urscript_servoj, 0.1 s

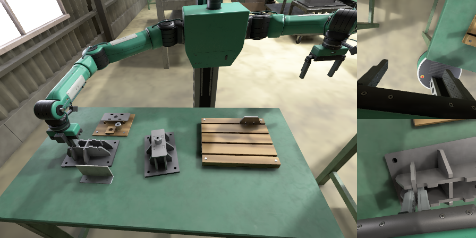R joints 78 66 -80 59 -94 86 -4, 617 -672 873, 1 -1 -100, 5 100 -1, 6. L joints 100 75 -81 120 -78 104 -133, 449 386 1049, -1 0 -100, 0 -100 0, 110. Torso joints 580. Base. Camera 1129 -200 1476, -73 -2 -68, 3 100 -6
servoj([1.3594, 1.1460, -1.3958, 1.0283, -1.6391, 1.4968, -0.0727]) # right
rq_move(242) # right
servoj([1.7368, 1.3138, -1.4155, 2.0995, -1.3646, 1.8207, -2.3266]) # left
rq_move(0) # left
set_torso([0.580])
set_base([0.000, 0.000, 0.0000])

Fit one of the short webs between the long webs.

servoj([1.3577, 1.1485, -1.3965, 1.0359, -1.6365, 1.5023, -0.0676]) # right
rq_move(209) # right
servoj([1.7386, 1.3154, -1.4140, 2.1006, -1.3626, 1.8226, -2.3266]) # left
set_base([0.000, 0.000, 0.0001])
